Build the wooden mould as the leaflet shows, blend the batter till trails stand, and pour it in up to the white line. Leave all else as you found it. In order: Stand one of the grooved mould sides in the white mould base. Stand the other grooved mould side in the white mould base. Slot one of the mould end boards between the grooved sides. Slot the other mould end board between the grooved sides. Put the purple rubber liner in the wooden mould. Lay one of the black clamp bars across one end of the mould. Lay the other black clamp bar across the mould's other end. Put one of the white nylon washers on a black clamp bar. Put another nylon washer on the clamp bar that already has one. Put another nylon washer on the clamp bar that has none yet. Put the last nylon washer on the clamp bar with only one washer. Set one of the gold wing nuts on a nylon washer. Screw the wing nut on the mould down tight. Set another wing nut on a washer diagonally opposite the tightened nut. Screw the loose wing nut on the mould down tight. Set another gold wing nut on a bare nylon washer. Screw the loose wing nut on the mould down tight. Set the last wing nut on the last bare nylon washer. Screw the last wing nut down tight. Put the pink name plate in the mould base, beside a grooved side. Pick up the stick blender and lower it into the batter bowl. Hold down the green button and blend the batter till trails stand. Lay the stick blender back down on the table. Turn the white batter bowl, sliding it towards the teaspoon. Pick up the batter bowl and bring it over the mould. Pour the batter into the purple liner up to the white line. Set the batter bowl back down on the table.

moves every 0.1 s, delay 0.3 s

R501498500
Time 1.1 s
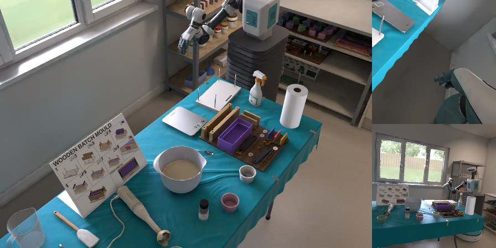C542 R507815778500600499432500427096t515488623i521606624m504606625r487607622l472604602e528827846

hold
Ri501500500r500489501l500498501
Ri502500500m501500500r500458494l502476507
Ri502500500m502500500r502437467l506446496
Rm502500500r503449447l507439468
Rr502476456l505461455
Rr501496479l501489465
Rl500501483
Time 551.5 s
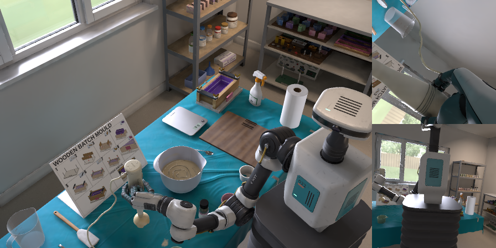C542 R453766462460506592408501460043t516516624i525575625m507574625r490542556l478542551e550802461

R496529519482498489500
R496529519483498489500
R496529520483498489500
R496529520482497488500
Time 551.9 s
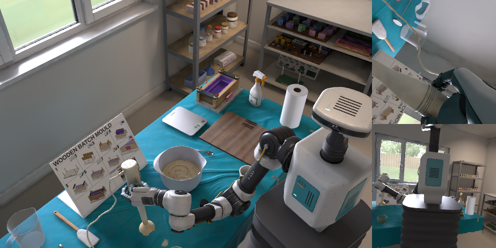C542 R451779470461531586410505457043t516516624i525575625m508574625r490542556l478542551e547802472

R495529521482497488500
R495529521482498489500
R495530520482498489500
R495530520482498489500
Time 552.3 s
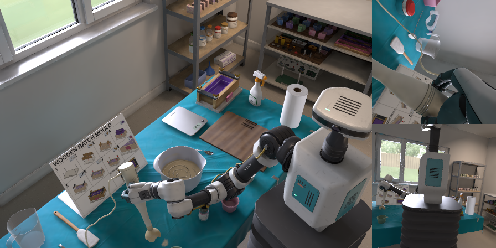C542 R449793477465556575412508453043t516516624i524575625m508574625r490542556l478542551e544798491

R495529520482498488500
R495530520482498488500
R495530521482497488500
R494531521482497489500
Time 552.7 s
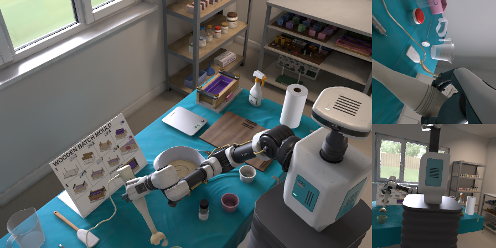C542 R446806485473577558415510448043t516516624i524575625m507574625r490542556l478542551e540786516

R493530521482498489500
R493531521482498489500
R493532522483498489500
R493533521483498490500
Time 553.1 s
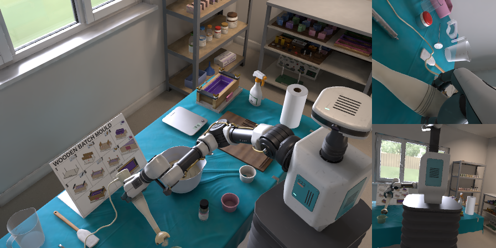C542 R445820493485591538418510443043t516516624i524575625m507574625r490542556l478542551e538767534

R494534518484498490500
R497531512488499493500
R499527506493499495500
R501521502497499498500
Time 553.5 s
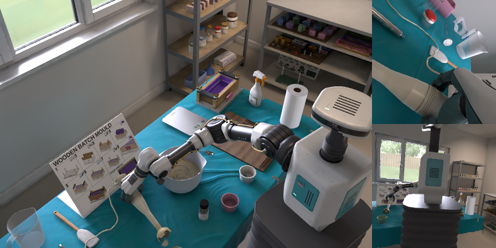C542 R442834501499599516421509439043t515516624i524575625m507574626r490542556l478542551e535765533

R501515500
R502511499
R502508499
R502505499
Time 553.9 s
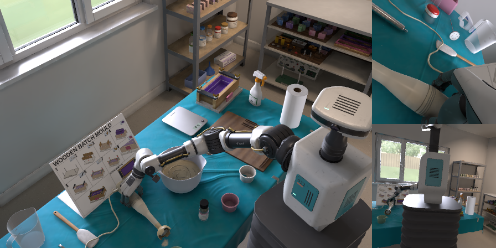C542 R441847504506600503423507437043t514517624i524575625m507575626r490542556l478542551e532773525

R501502499
hold
Rt504537489m499483494
hold
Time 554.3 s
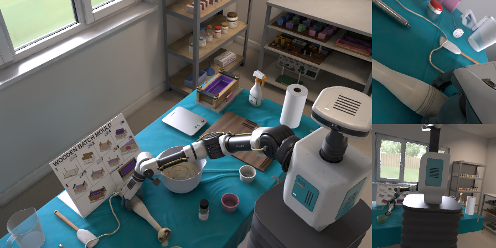C542 R441852504506600504423507437043t514517624i524575625m507575626r490542556l478542551e532776521

hold
hold
hold
hold
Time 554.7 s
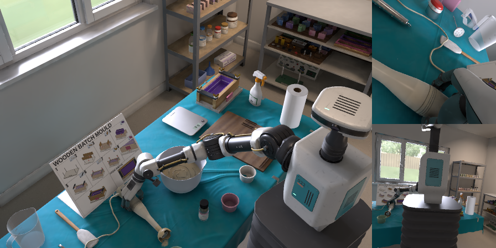C542 R441853504506600504423507437043t514516624i524575625m507575626r490542556l478542551e531776520

hold
hold
R502498499t504529493i498485497m499487496
Rt501510499i499495499m500495499
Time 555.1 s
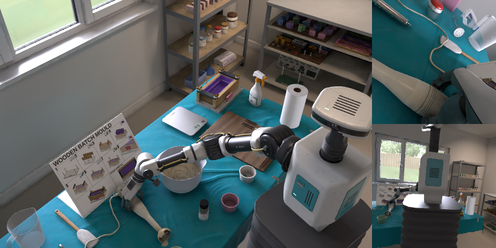C542 R441852504506600504423507437043t514516624i524575625m507575626r490542556l478542551e531776520

Rt500499500i500501500m500501500
R501496499t500497500i500503500m500503500
Rt500496500i500505500m500505500
Rt500488499i500515500m500514499r500499502l500499502
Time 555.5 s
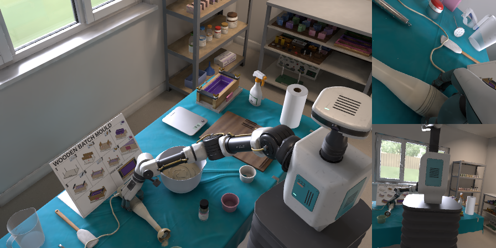C542 R441853504506600504423507437044t515516624i524575625m507575626r490542556l478542551e531776520

Rt500490499i500512500m499512499r500498506l501498505
Rt500494500i500506500m499507500r500500505l500499504
Rt501500500m499501500r500500503
Rr500500502l500500502
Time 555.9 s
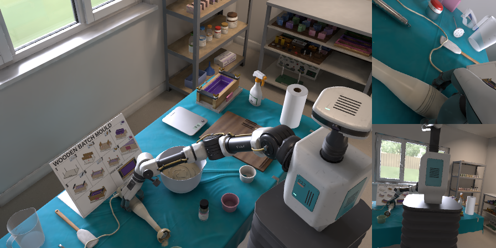C542 R441852504506600504423507437057t515510624i524582626m507582626r490542557l478541552e531776520

Rr500500502
Rt500501500r500500502
Rr500500502l501500502
Rr500500502
